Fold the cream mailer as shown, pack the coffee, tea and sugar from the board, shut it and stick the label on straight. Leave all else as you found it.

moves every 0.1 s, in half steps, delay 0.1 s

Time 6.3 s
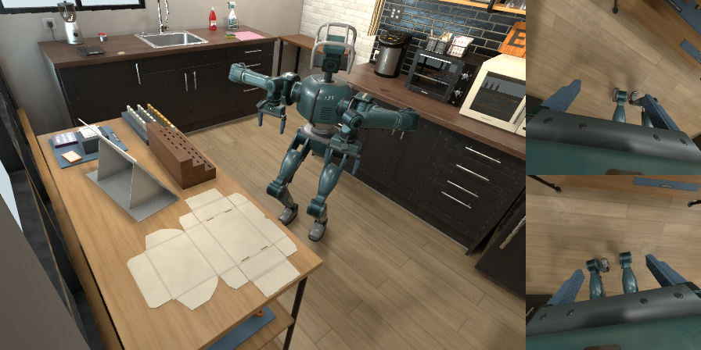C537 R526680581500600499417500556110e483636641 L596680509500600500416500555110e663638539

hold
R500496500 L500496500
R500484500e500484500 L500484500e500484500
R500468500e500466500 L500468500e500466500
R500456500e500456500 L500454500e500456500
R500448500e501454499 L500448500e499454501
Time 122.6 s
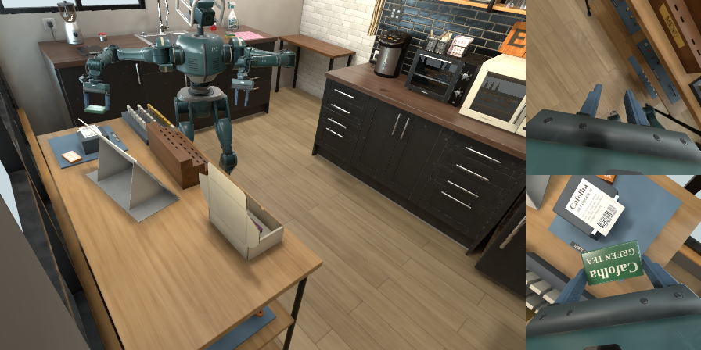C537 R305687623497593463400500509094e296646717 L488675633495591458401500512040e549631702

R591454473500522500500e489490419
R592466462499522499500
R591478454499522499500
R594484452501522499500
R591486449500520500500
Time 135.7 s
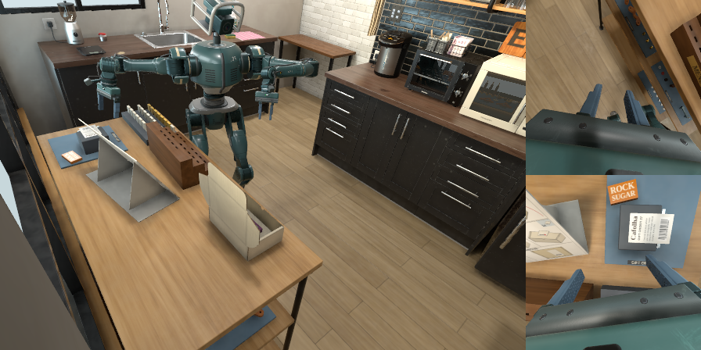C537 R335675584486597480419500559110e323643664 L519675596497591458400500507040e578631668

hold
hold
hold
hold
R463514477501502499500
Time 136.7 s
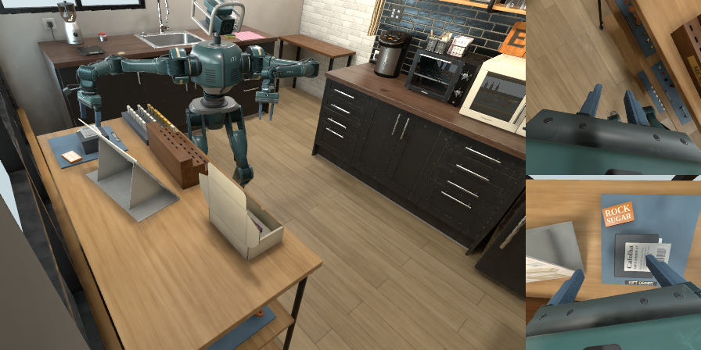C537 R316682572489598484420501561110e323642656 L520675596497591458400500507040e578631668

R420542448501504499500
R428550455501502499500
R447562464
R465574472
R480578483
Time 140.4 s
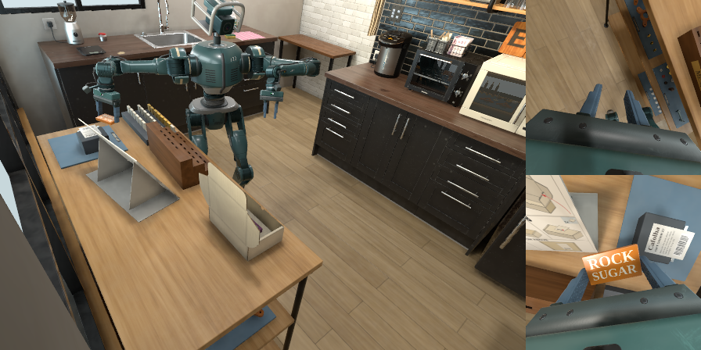C537 R343675572492598484409500542089e323641650 L527674602498591458400496496040e582632677

R610490488501484499500 L547496541501478507500
R608490490500484500500 L546496540501478507500
R610492491499482499500 L547494541502476509500
R608494495500482497500 L547496541504476507500
R609496500501484499500 L544496538502478506500
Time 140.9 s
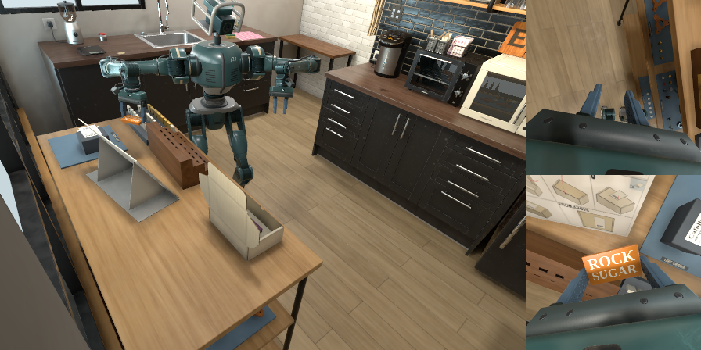C537 R373673569495598483404499527089e327638633 L540673613500591459404489475040e585634695

R607496504500484500500 L526498523501488504500
R609498508499482499500e542482430
R605500513500482497500e545478433 L500500500
R607500515501484499500
R607504518501484499500
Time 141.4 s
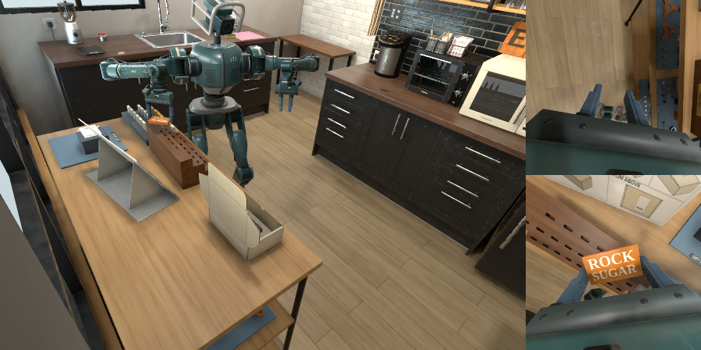C537 R403672571498598483401500511089e338633613 L546672619501592460407486465040e585635703

R608504519499484499500
R608504519499484499500
R606504521501484499500e584482439
R608502519501484499500e587482444
R608502519499484499500e595486451
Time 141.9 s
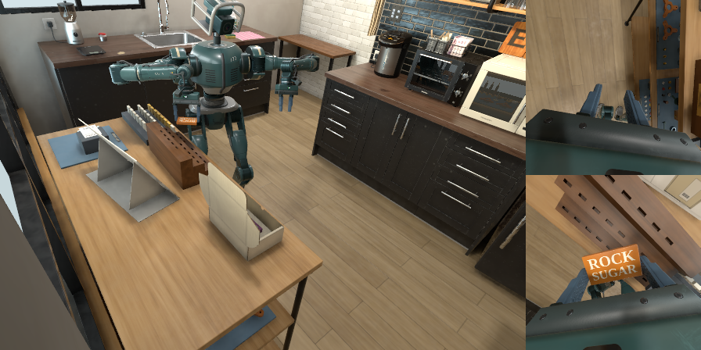C537 R432673576500599483400499496089e358629594 L546672619501592460407486465040e585634703

R606504521499484499500e596492458
R604504520501482499500e598492466
R606502521501482499500e602492474
R608502519499484499500e603496481
R605504519499484499500e603498489
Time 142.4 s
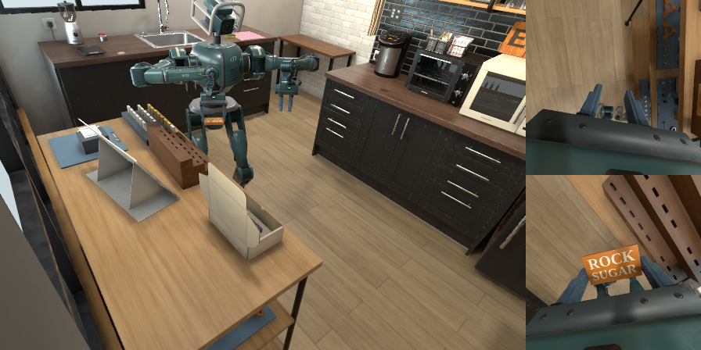C537 R462674582503599483402499480089e386626583 L546672619501592460407486465040e585634703

R605504519501484499500e601498496
R605504519501484499500e600496505
R601502517499484499500e594500510
R563502511
hold
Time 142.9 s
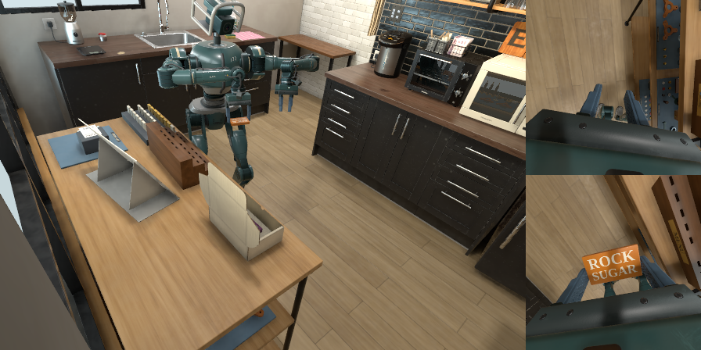C537 R491675587505599484406499466089e414625582 L546672619501592461407486465040e585635703

hold
hold
hold
hold
R499498499
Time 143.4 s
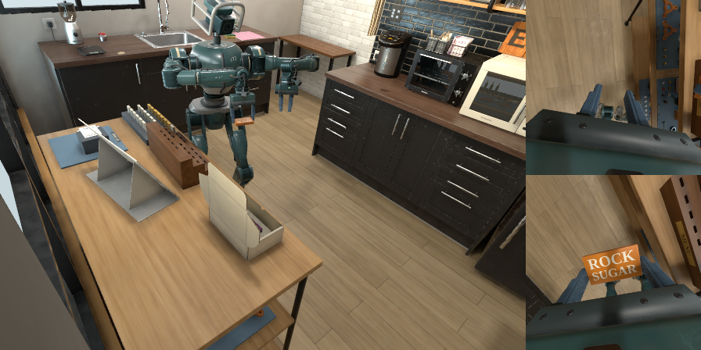C537 R493675587506598484406500465089e416626583 L546672619501592460407486465040e585634703

hold
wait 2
B501501500
B501502498
B502503496
B503505495
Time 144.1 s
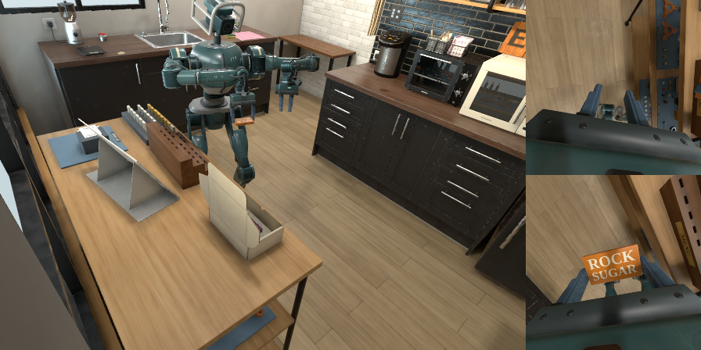C537 R493675587506598484406500465089e416626583 L546672618501592460407486465040e585634703

B505507494
R501500499 B506510491
B507511489
B508513488
B509514487
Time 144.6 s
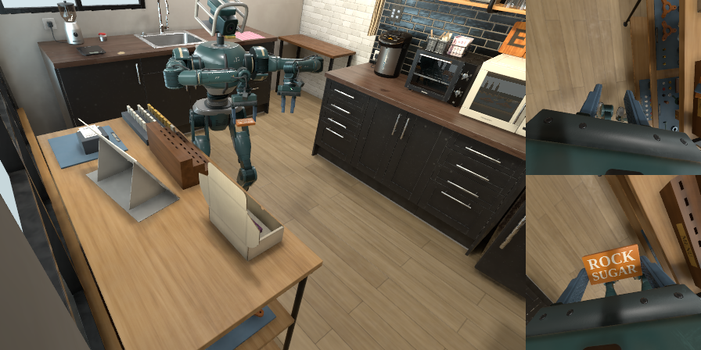C537 R495674584505598483405500468089e418626583 L549672615500592460406486468040e591634697

B510516485
B512518483
B513520481
B514521479
B515522478
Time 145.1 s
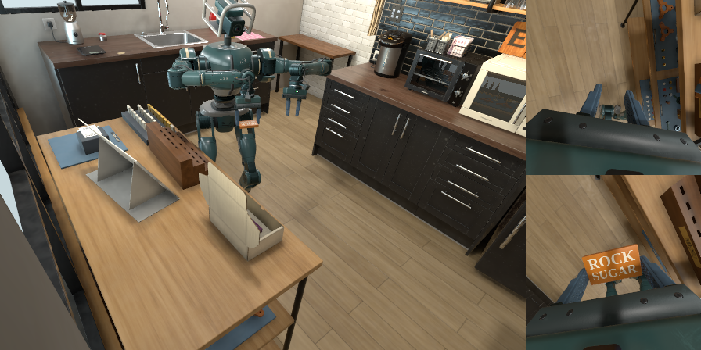C537 R499675579504598483404500474089e422626582 L555672606497592461405486474040e602634686

B516524477
B516526476
B517527474
B518528473
B519529472
